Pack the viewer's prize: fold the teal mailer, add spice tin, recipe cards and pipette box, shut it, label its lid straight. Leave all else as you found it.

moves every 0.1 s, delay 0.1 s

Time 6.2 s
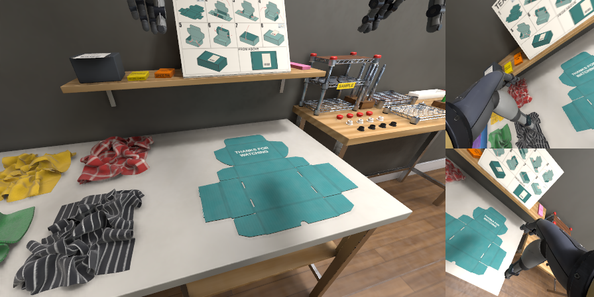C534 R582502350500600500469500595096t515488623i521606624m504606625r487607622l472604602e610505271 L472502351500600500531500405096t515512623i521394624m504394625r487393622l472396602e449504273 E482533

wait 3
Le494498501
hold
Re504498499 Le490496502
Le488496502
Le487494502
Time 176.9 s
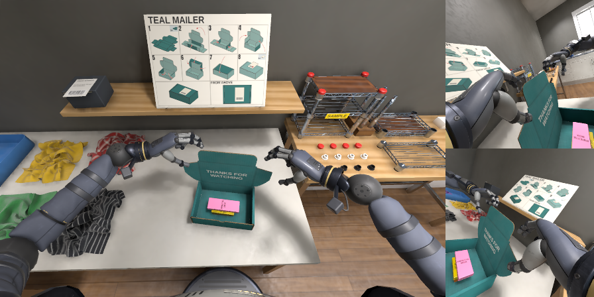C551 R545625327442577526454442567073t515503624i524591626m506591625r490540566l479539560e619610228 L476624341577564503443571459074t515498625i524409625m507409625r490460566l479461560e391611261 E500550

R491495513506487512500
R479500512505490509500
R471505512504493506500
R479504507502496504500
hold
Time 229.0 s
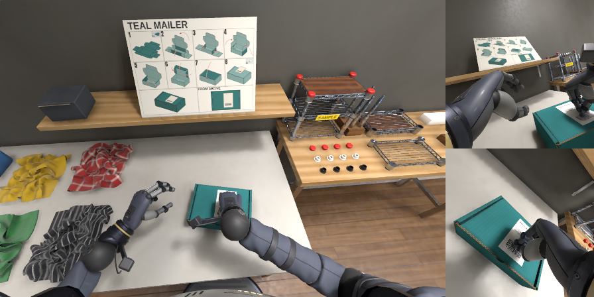C550 R504667309500600501494499600000t513550619i524545624m503552624r487551622l472553609e578634250 L458642310563555555492575434040t515480624i524425625m506425625r490460566l479461559e407617195 E500550

Rm500501502
Ri501504502
Rt499496501
R500506498i502505502
R500497498t498493502i503506502m499503502r500502500l500501500
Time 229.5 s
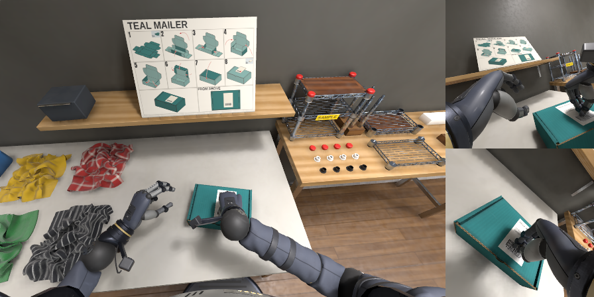C550 R504667309500600501494499600000t513548619i523547624m503551624r487551622l472553609e578634250 L458642311563555555492575434040t515480624i524425625m506425625r490460566l479461559e407617195 E500550

R501486498t498488502i503509502m499506502r500506500l500506500e501499506
R508476500500498500500t498485502i501507502m499508501r500507500l500507500
R517474500500496500500t500490501i499508501m500506500r500507500l501506500
R527476498500494500500t501492502i499510501m501506500r500507500l500507500
R533479498500492500500t502495502i499507500m501504500r500506500l500506500
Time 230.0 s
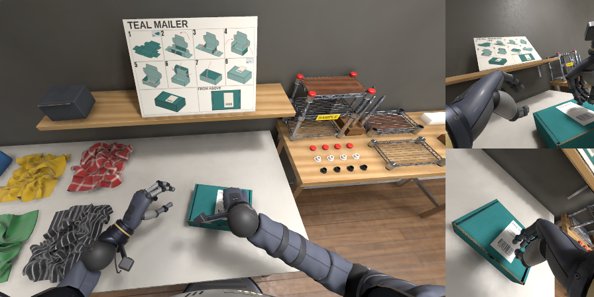C551 R509658308500600500490500599010t511534622i525557627m502560626r487558622l473560609e582633252 L458641310564555554492575434040t515480624i524425625m506425625r490460566l479461559e408617195 E500550

R536480498500492500500t502495501i500508500m501505499r500506500l500507500
R536480498500492500500t502497501i499503499l500504500
R537480498499491500500t501495501i498505499m501505500r500505500l500505500
R537480498499491500500t501497501i498503499e546469498
R537480499500492500500t501495500i498506499m500506500r500506500l500506500
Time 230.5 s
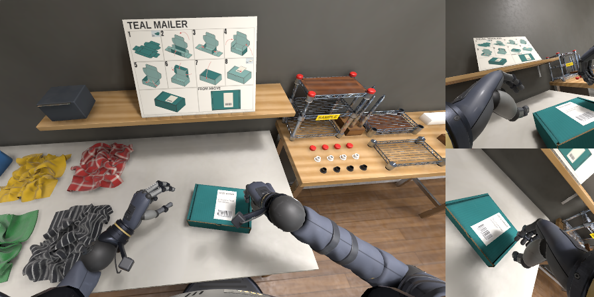C551 R528647307500600500474500597025t514527624i523567626m503567626r487567622l472569609e603623250 L458641310563555554492575434040t515480624i524425625m506425625r490460566l479461559e407617195 E500550

R536481499500492500500t501497500i499503500m500503500r500503500l500503500
R536481498500492500500t501494501i499506500m500505500r500506500l500506500
R534482498500492500500i499504500
R521488499500495500500
Rt500499500
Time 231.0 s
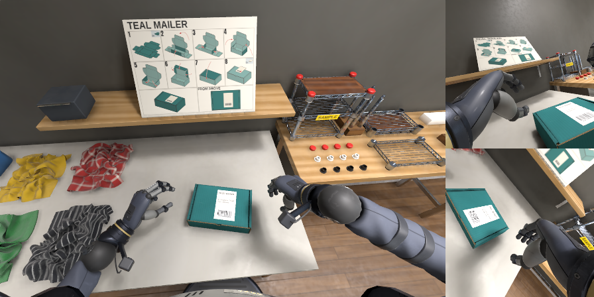C551 R545637306500600500461500592038t515521625i522573626m504573626r487574622l472576609e626601246 L458641310563555554492575434040t515480624i524425625m506425625r490460566l479461559e407617195 E500550

hold
hold
hold
hold
hold
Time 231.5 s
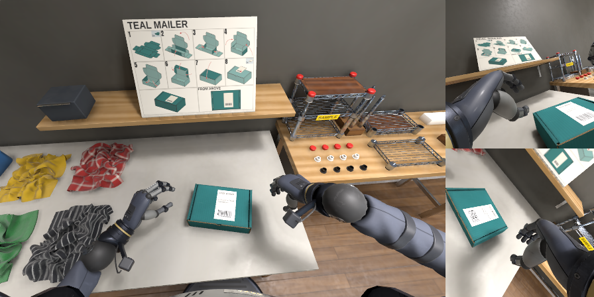C551 R547636306500600500460500592039t515520625i521574626m504574626r487575622l472577609e628599245 L458641310563555554492575434040t515480624i524425625m506425625r490460566l479461559e407617195 E500550

hold
hold
R500500500
hold
hold
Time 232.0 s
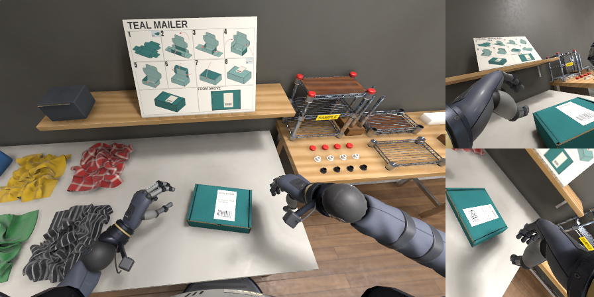C551 R547636306500600500460500592039t515520625i521574626m504574626r487575622l472577609e628599245 L458642310563555554492575434040t515480624i524425625m506425625r490460566l479461559e407617195 E500550

hold
hold
hold
hold
hold
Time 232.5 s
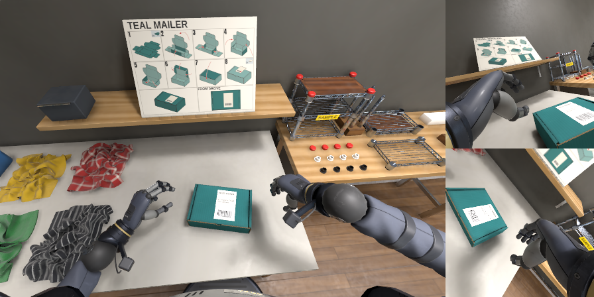C551 R547636306500600500460500592039t515520625i521574626m504574626r487575622l472577609e628598245 L458641310563555554492575434040t515480624i524425625m506425625r490460566l479461559e407617195 E500550

done
